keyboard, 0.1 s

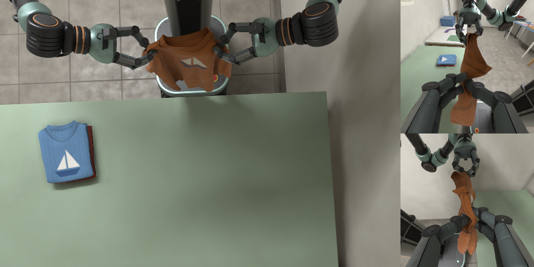R -120 768 257, 87 50 4, 5 0 -100, 0, tips 0 -3 141, 12 8 144, -12 8 144. L 55 769 264, -87 50 -4, -4 0 100, 0, tips 0 4 142, 12 -8 145, -12 -8 145. Base. Camera 1215, 1 100 6, 100 -1 0

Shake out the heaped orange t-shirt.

-
